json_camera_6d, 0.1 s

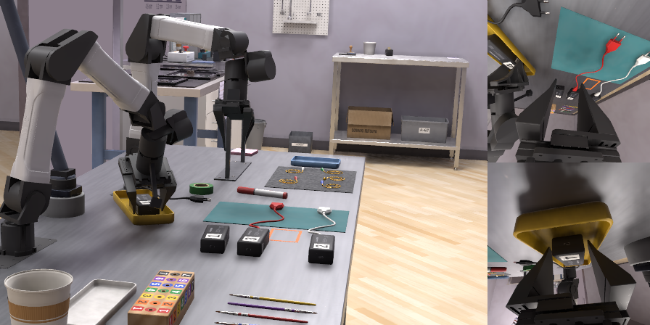R -218 103 1857, -20 70 69, -93 8 -35, 63. L -23 -39 1951, -5 97 -25, 100 3 -7, 41. Camera 484, 3 -98 -19
{"right": {"position": [-0.218, 0.103, 1.857], "rotation": [0.302, 0.710, -0.636, -0.932, 0.078, -0.354], "gripper": 0.063}, "left": {"position": [-0.023, -0.039, 1.951], "rotation": [0.063, 0.253, 0.965, 0.997, 0.030, -0.073], "gripper": 0.041}}

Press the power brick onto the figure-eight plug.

{"right": {"position": [-0.218, 0.101, 1.857], "rotation": [0.301, 0.710, -0.637, -0.932, 0.076, -0.355], "gripper": 0.063}, "left": {"position": [-0.023, -0.039, 1.951], "rotation": [0.064, 0.253, 0.965, 0.997, 0.030, -0.074], "gripper": 0.041}}
